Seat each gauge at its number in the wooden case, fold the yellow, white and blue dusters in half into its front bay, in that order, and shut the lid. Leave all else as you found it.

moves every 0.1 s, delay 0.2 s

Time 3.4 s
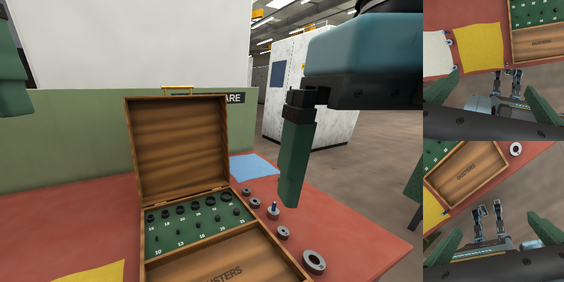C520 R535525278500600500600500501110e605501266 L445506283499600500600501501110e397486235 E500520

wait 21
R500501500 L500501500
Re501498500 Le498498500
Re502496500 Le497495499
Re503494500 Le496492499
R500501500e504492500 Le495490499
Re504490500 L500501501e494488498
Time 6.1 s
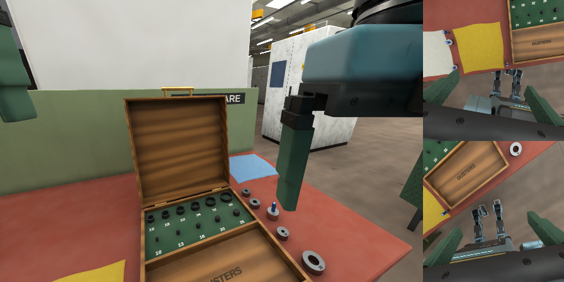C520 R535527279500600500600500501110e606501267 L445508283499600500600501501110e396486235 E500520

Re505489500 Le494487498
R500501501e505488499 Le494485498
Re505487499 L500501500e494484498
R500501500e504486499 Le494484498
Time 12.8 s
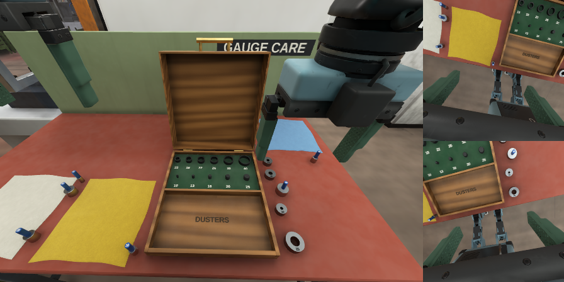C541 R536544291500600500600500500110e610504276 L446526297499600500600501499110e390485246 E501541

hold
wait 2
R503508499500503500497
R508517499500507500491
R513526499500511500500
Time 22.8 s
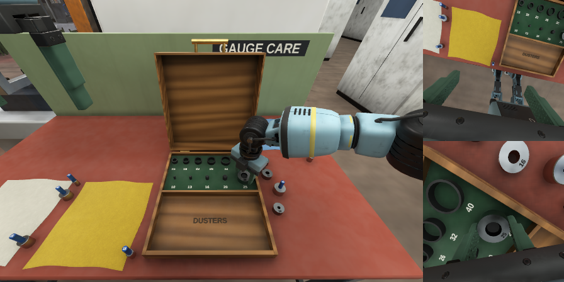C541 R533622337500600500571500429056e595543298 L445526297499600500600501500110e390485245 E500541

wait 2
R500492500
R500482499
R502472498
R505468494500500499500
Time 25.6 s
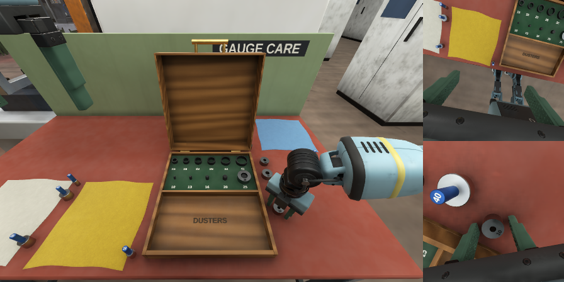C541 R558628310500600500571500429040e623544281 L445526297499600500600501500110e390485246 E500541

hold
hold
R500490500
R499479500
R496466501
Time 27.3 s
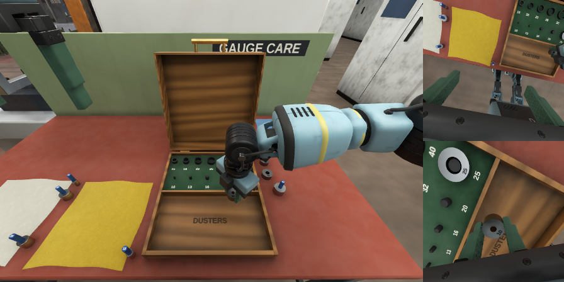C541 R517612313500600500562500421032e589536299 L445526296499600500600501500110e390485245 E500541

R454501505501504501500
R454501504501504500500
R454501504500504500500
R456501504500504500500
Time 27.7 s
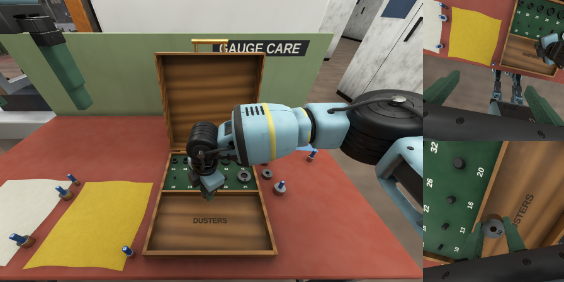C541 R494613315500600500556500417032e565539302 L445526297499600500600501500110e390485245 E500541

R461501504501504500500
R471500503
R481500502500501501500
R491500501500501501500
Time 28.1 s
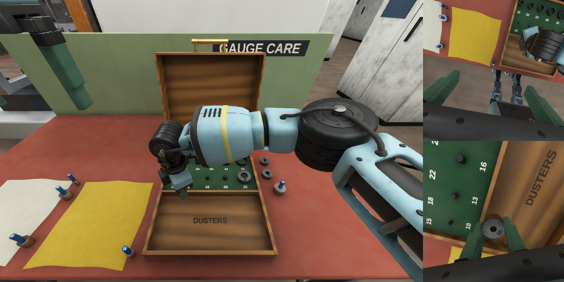C541 R476613317501600500551499414032e548542300 L445526297499600500600501500110e390485245 E500541

hold
hold
B501500500
B510502500
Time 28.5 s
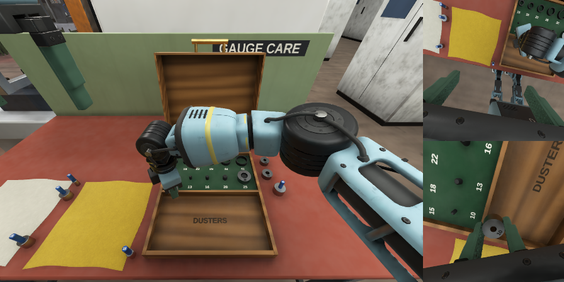C541 R472613317500600500550500413032e546543300 L445526297499600500600501500110e390485245 E500541

B524505500
B537507500
B541507500
B535506501
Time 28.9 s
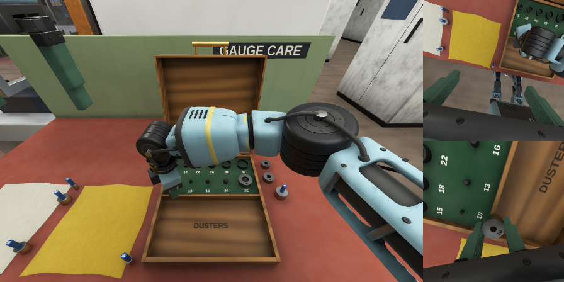C541 R472613318500600501550501413032e546543301 L445526297499600501600501500110e390485246 E500541

B521504501
hold
hold
hold
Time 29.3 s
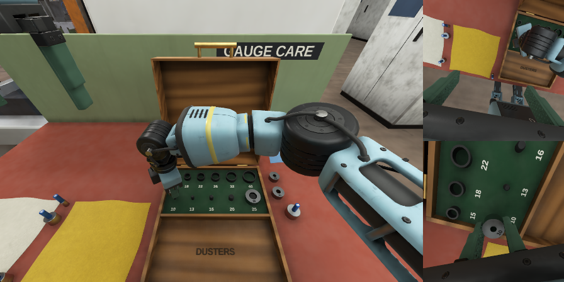C541 R472613317500600500550499413032e546543299 L445526296500600499600500500110e390485245 E500541

hold
hold
hold
hold
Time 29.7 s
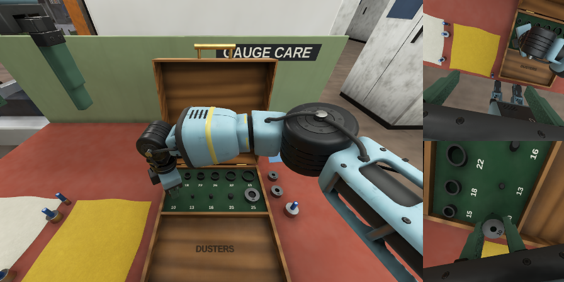C541 R472613317500600500550500413032e546543300 L445526297499600500600501500110e390485245 E500541

hold
hold
hold
R500500500
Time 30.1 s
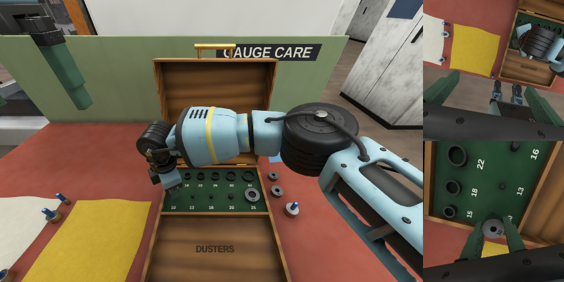C541 R472613317500600500550500413032e546543300 L445526297499600500600501500110e390485245 E500541

R500501500
R500503500
R500504500
R500504500
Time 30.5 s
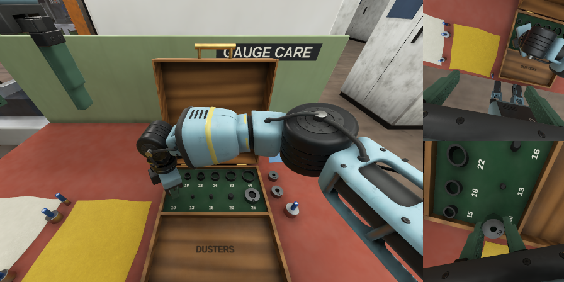C541 R472614317500600500550500413032e546543300 L445526297499600500600501500110e390485245 E500541

R500505500
R500505500
R500505500
R500505500
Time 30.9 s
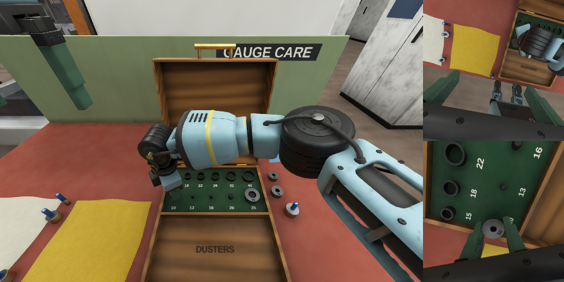C541 R472616317500600500550500413032e545545300 L445526297499600500600501500110e390485245 E500541

R500505500
R500504500
R500504500
R500505500
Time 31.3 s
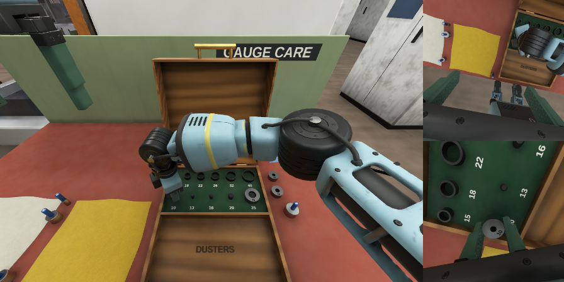C541 R472618317500600500550500413032e545546300 L445526297499600500600501500110e390485245 E500541

R500505500
R500505500
R500505500
R500504500
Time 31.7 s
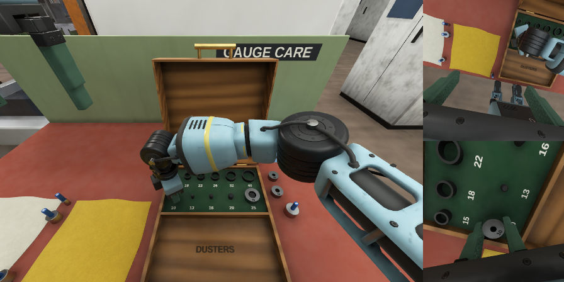C541 R472621317500600500550500413032e545547300 L445526297499600500600501500110e390485245 E500541

R500504500
R500504499
R500503499
R500500500
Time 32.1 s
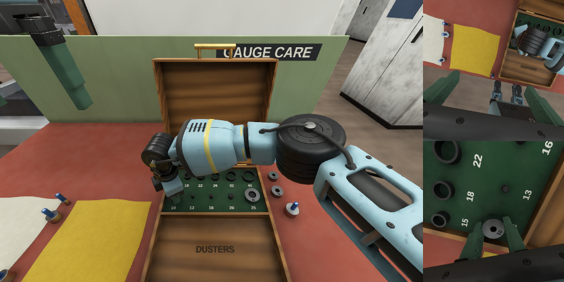C541 R472622317500600500550500413032e545548300 L445526297499600500600501500110e390485245 E500541

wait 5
R500500499500500500510
R500500499500500500508
hold
hold
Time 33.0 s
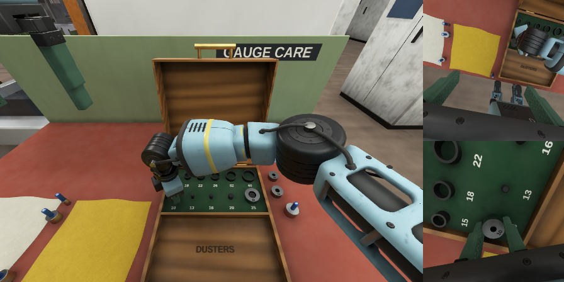C541 R472622317500600500550500413040e545548300 L445526297499600500600501500110e390485245 E500541

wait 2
R500491500
R500481500
R502470500
R506465500500499500500
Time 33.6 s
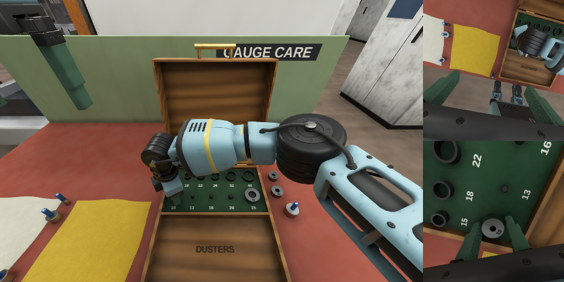C541 R472619317500600500550500413040e545546300 L445526297499600500600501500110e390485245 E500541

R517470499501495500500
R530481497502492499500
R538490496502490498500
R541496496502489498497
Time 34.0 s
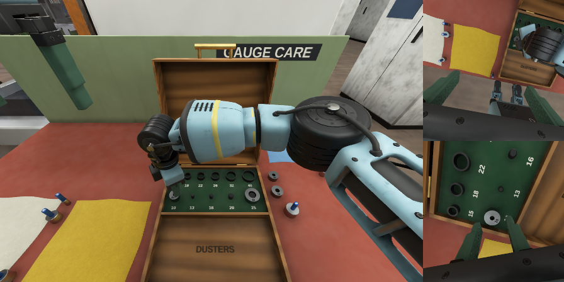C541 R477607317500600502554501416040e554538301 L445526297500600500600500500110e390485245 E500541

R542499496502489498500
R541499496502490497500
R541499496503490497500
R542500496503489498500e537490494
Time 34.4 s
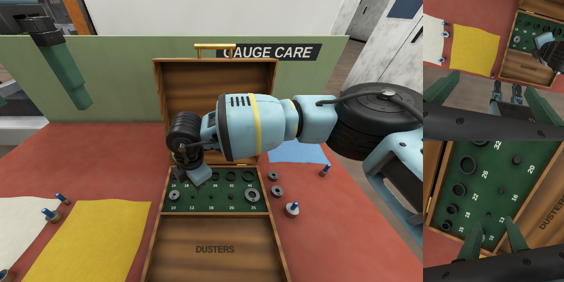C541 R495605315502600506567503426037e571534302 L445526297500600500600500500110e390485245 E500541

R542499496502489498500e538491492
R541499496502489498500
R541499496503490497500
R541499496503490497500
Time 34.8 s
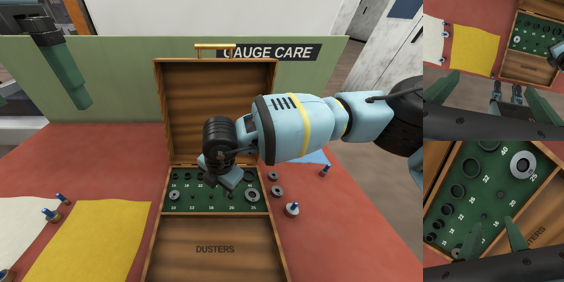C541 R514605313504599510578503438037e588532299 L445526297500600500600500500110e390485246 E500541

R541499496502489498500
R541499496502489498497
R541499496503490498497e536496479
R541499496503490497500
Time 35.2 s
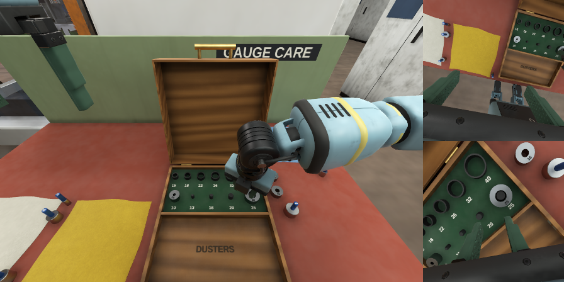C541 R532604312505599515588503452037e605531292 L445526297500600500600500500110e390485246 E500541

R541499496502489497500
R541499496502489498500
R541499496503489498500
R540501496503490498500
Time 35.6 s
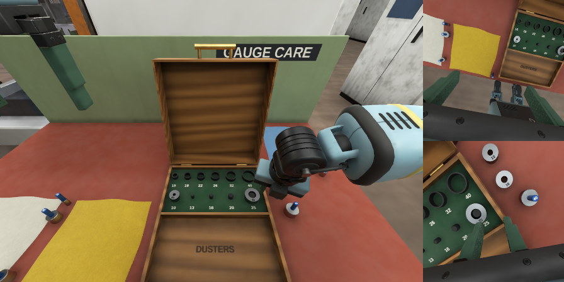C541 R550604310505598520594502467034e622531280 L445526297500600500600500500110e390485245 E500541

R534512496502492498500
R525525497501494498500e516513482
R513532499e506512495
R504533500500499500500e498513504
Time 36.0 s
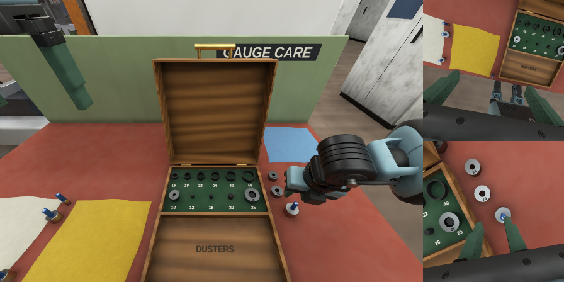C541 R566607309504597525598501481034e634536268 L445526297500600500600500500110e390485246 E500541

R500526500
R500517500
R500508500
hold
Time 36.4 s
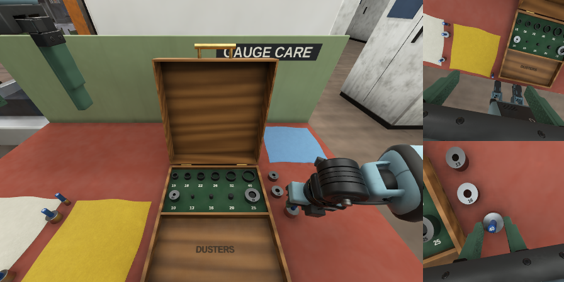C541 R568619308504597525598501483034e634540269 L445526296499600500600501500110e390485245 E500541

hold
R500500500500500500466
hold
hold
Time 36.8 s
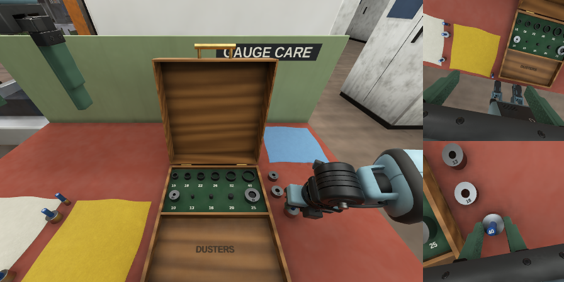C541 R568621308504597525598501483032e633540269 L445526297499600500600501500110e390485245 E500541

hold
hold
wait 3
R500491500
R500481500
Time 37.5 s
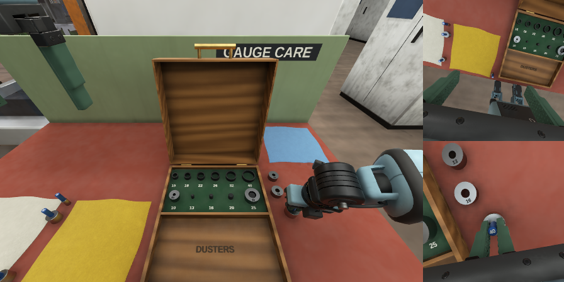C541 R568621308504597525598501483012e633540269 L445526297499600500600501500110e390485245 E500541

R499469501
R497462503
R489467511
R480477521e480483521
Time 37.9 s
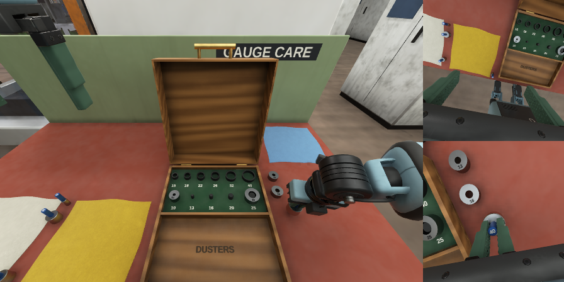C541 R568611309504597525598501483012e634536267 L445526296499600500600501500110e390485245 E500541

R473488527e472485529
R471496529501500500500
R471500529
R471499529
